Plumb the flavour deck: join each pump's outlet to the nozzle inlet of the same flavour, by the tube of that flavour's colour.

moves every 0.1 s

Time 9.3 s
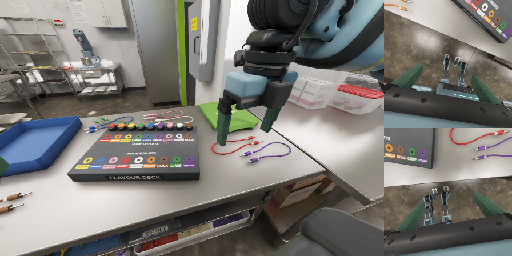C535 R532546306500600500593500538110e606516306 L449527262501600500593499537110e390501222 E477535

R500500500500500500460 L500500500500500500460
R498501501496504501460 L499500500501501500460
R494504504490511503460 L498500501502502500460
R489506506485518504460 L498500502503503500460
R486506507481522505460 L498500502503504499460
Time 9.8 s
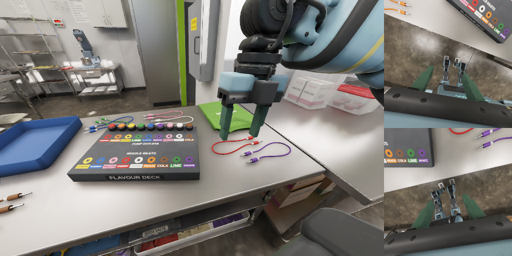C535 R529548308494599484598509518059e606518307 L448526263501600503594498534059e389501222 E477535

R482504507478524507470 L498500502503505499470
R480501507477525507500e500512505 L497500502504505500500
R479498507476525507500e501509503 L497500502504505500500
R477495507476525508500 L497500502504505499500
R477492509475525508500 L496500502504506499500
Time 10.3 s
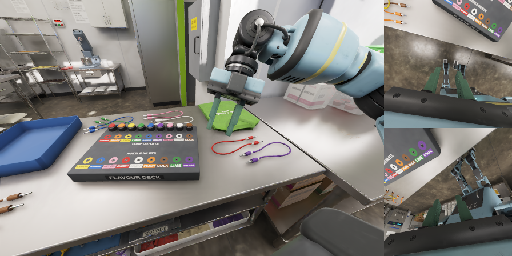C535 R517546312466581452592519465036e605524310 L447526264503599510597495524036e387504220 E477535

R477489512475524508500 L496500502505506499500
R477485514475524508500 L497500502505506499500
R478482516474523508500 L497500502505506500500
R479479519474522508500e502507501 L496500503505507500500
R481477522473522508500 L496500503506507499500
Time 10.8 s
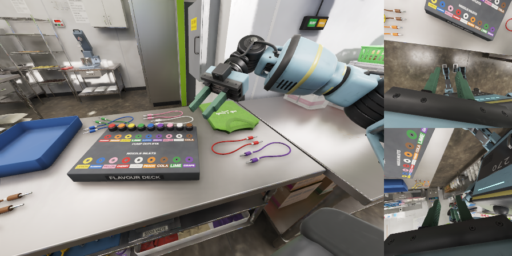C535 R507538320435550442569505427036e606530312 L445527265505598518599492513036e383507218 E477535

R482474524473522508500 L495500503506507499500
R485472527472521508500 L496500502506507499500
R488469529472520509500 L496500503506507499500
R491468532472519510500 L496499503506507499500
R494468533471518510500 L496499502505507499500
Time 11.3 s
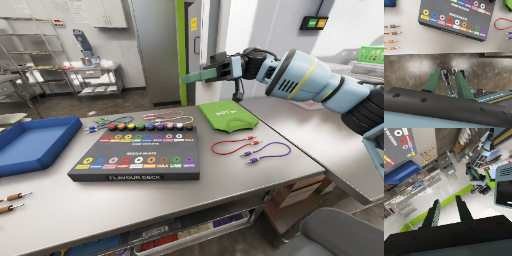C535 R499522335410509456539469413036e608535312 L443526267511595528599489498036e380511215 E477535

R497468535470517511500e505505498 L496500502505507499500
R500468536470516511500 L496500503506508499500
R503468536470515511500 L496500503506507499500
R506469536469514512500 L496500502506507499500
R509472536469512512500 L497499502506507500500
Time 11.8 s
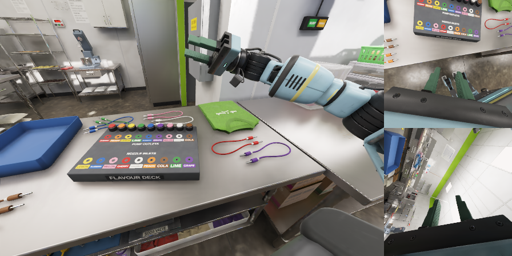C535 R500503356405471493527427437036e610538311 L440526268517591537598489482036e376516211 E477535

R512474535469511511500 L496499502505507500500
R513477534468511511500 L496499503505507499500
R514481530467509512500 L496500503506507499500
R514485527467508511500 L496500502506507499500
R514489523467507510500 L497499502506507499500
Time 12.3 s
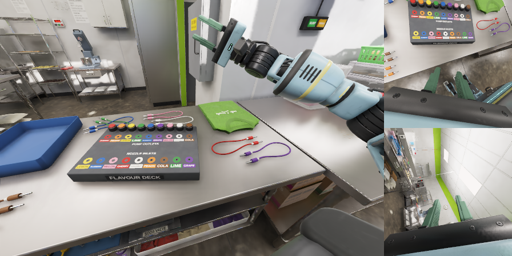C535 R508493373414459531538409485036e612540310 L438526269524586544594490468036e374521208 E477535

R513493519466505510500 L497499502506507499500
R511498513466504509500 L496500502505507499500
R509501506466502507500 L496500502505507500500
R506506498465500505500e509486491 L497500502505507500500
R504511491464499504500e509485490 L498499501505506499500
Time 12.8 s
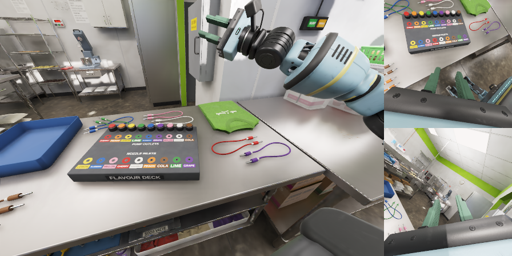C535 R513494377420477555550423541036e616536307 L437526271531581549589493455036e371526204 E477535

R500517481464498501500 L497499501505505499500e497506489
R499518471465496499500 L497499501504505499500
R498521460466494496500 L497499501504506499500
R498524452468493493500 L498500502504505499500
R500524448471492491500 L498500502504505500500
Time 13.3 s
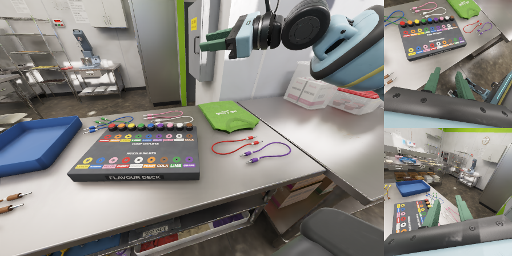C535 R512505357415518550540461583036e621530301 L435525271538577552584495446036e370529200 E477535

R503523446475492489500 L498500501504504500500
R506523445478492488500 L498499501503504500500
R508521446481492487500 L498499501503504500500
R512521448483492486500 L498500501503504499500
R514521450485492485500 L498500501502503499500
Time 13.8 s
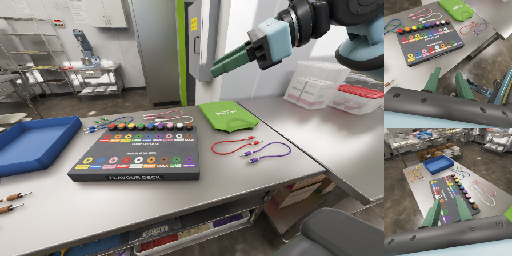C535 R517517327418552525521488597036e625529297 L434525272542573553580498440036e369531198 E477535

R516518454488493486500e503502498 L498499501502503500500
R516516461490494487500 L499499501502503500500
R514513469492495489500 L499500500502502500500
R511510476494496492500 L499500500502502499500
R507506485497498495500
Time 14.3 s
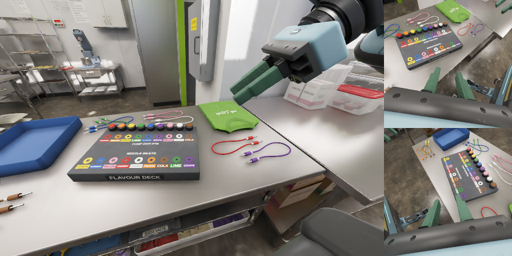C535 R524525309429570508511500599036e627530296 L433525272545571554577499436036e369533196 E477535

R503502494499499498500 L500500501501501500500
hold
hold
R499500501
hold
hold
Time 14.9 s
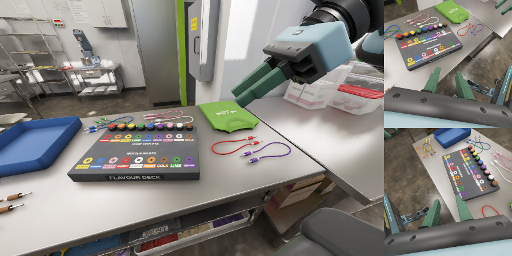C535 R524525309430571507510500599036e627530295 L433525272545571554577500436036e369533196 E477535

R499500501
hold
hold
hold
E510501
E535504
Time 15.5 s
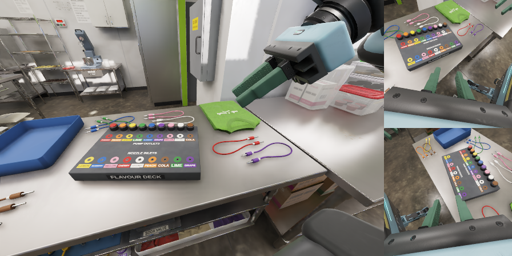C535 R525525309430571508511500599036e627530295 L434525273546571554576500435036e368533197 E478535

E564507
E581508
E577508
E552505
hold
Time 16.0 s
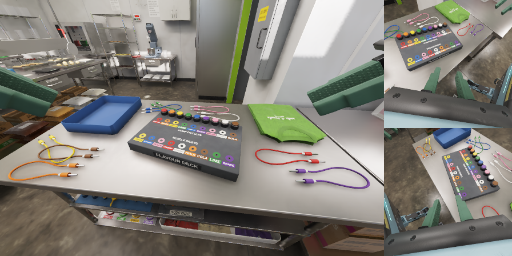C537 R552524296437571533546500589036e642529246 L454524295562571534548500412036e366532248 E499537

hold
hold
hold
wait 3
B504502507
B511505518
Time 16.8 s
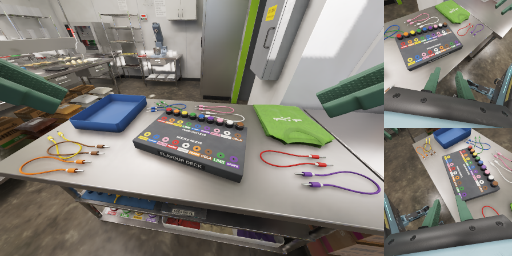C537 R553524295438570534548500588036e642529244 L455524296563571533546500411036e366532251 E500537

L498501502 B519509531
B527512544
B533516554
B537518562
B541521569
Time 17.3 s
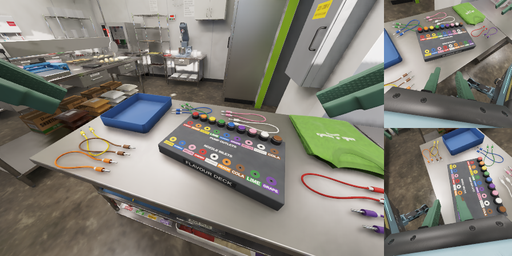C537 R553524295438571534548500588036e642529244 L455524296563571533546500411036e366532251 E500537

L499500500 B544522574
B545523576
B544523576
B542522572
B540520568
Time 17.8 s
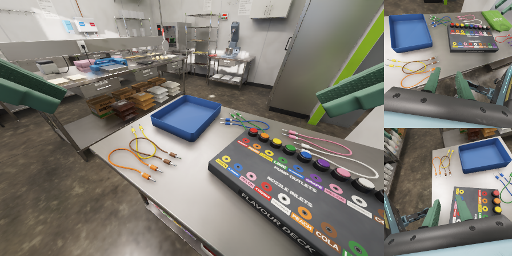C537 R553524295438571534548500588036e642529243 L455524296563571533546500411036e366532250 E500537

B536518561
B530515551
B524512541
B517508529
B509504516
